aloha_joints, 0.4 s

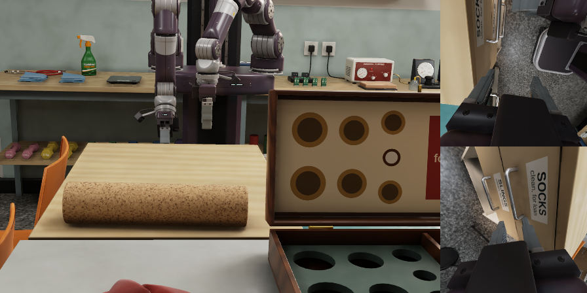R joints -1 28 53 102 0 -42 -89, 456 -181 746, 63 2 -78, 78 -1 63, 33. L joints -31 40 17 79 0 44 -60, 460 -53 846, -1 0 -100, -100 2 1, 72. Torso joints 641. Base. Camera 2124 -140 1211, -96 8 -26, 7 100 3
[-0.545, 0.704, 0.296, 1.376, 0.000, 0.773, -1.041, 0.76, -0.020, 0.491, 0.930, 1.782, -0.003, -0.741, -1.547, 0.35, 0.641, 0.000, 0.000, 0.000]

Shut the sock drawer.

done
